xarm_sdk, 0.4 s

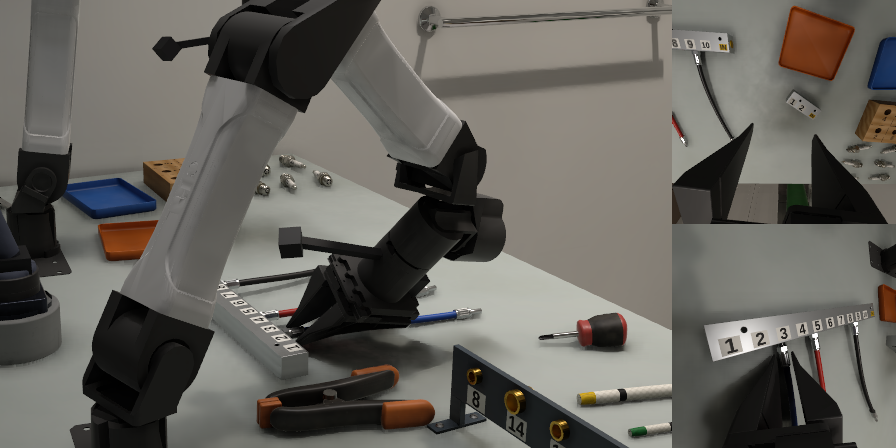R 282 -102 820, -39 50 -77, -8 82 57, 19. L 311 242 955, 0 2 -100, 4 100 2, 75. Camera -97 -1124 1278, 36 88 -30, 93 -37 2
right.set_servo_cartesian([282.0, -101.7, 819.7, 143.4, -16.1, -162.6])
right.set_gripper_position(218)
left.set_servo_cartesian([311.4, 241.9, 955.3, 179.1, -0.1, 177.9])
left.set_gripper_position(850)

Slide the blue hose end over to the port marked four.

right.set_servo_cartesian([281.1, -99.9, 822.8, 169.4, -19.2, -171.5])
right.set_gripper_position(286)
left.set_servo_cartesian([311.6, 242.0, 955.3, 179.1, -0.1, 177.9])
